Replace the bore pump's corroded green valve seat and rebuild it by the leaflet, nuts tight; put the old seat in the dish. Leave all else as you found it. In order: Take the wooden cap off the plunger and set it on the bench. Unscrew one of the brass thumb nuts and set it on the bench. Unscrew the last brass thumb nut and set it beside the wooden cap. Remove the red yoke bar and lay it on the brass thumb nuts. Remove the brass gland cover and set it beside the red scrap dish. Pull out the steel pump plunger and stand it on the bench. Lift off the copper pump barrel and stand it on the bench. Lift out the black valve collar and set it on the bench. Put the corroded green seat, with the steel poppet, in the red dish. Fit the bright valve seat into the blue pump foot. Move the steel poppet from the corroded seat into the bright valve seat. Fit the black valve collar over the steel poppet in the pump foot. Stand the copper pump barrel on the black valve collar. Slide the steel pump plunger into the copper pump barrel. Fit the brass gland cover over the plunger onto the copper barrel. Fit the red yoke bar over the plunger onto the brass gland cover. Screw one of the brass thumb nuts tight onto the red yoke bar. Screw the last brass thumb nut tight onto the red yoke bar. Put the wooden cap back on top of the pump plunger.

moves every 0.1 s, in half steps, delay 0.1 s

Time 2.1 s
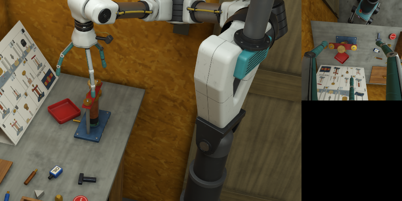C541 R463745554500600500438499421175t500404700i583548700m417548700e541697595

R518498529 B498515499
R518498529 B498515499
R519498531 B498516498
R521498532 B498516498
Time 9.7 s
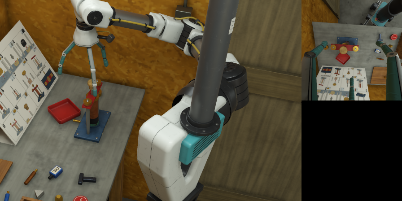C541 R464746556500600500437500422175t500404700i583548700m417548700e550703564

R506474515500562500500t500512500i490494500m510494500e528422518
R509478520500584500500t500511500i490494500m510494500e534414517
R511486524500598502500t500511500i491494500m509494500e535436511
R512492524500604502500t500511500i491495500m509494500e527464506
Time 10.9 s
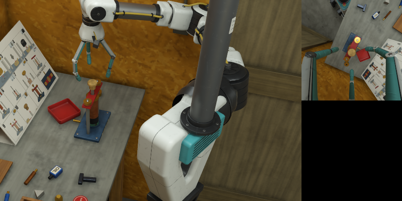C541 R468748565500600500403500526094t500448700i547527700m454527700e558691566

R501502496t500512500i490494500m510494500
Rt500512500i490494500m510494500
Rt500512500i490494500m511494500
Rt500506500i491495500m505497500
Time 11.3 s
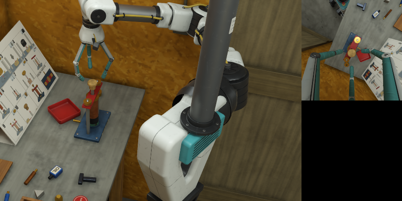C541 R468749565500600500403500526063t500464700i534520700m467519700e558691566

Rt500504500i495497500m505497500
Rt500504499i496498499m505497499
R501494494t500501500i499499500m502499500
hold
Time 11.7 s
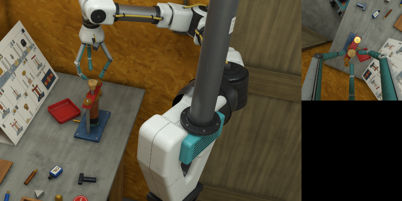C541 R468749565500600500403500526047t500471699i526515699m474515699e558691566

Rm499500500
hold
hold
R499508496
R501520496
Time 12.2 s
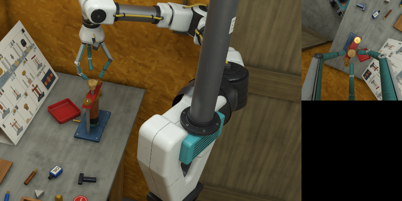C541 R468749565500600500403500526048t500470700i527515700m474515699e558691566

R501540496
R500552498
R500554498
R501550496
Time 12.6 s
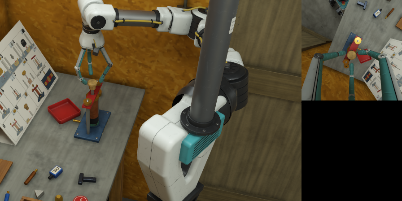C541 R468757564500600500403500526048t500470700i527515700m474515699e559695566

R501538496
R501528496
R500516498
hold
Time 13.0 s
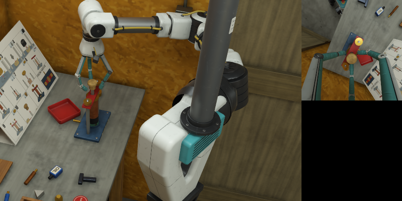C541 R468763565500600500403500526048t500470700i527515700m474515699e559697566

hold
R501498496
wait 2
Rt500506500i495497500m504498500
hold
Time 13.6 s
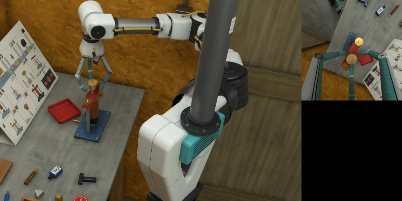C541 R468763565500600500403500526046t500471700i525514700m474515699e559698566

Rt500506500i495497500m504498500
Rt500506500i495497500m504498500
Rt500506500i495497500m504498500
Rt500506500i495497500m504498500
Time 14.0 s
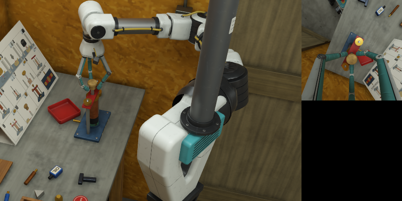C541 R468763564500600500403500526030t500480700i518510700m480512699e559698566

Rt500506500i495497500m504498500
Rt500506500i495497500m504498500
Rt500506500i495497500m504498500
Rt500503499i497499499m502499500
Rt500509496i489494495m510494496
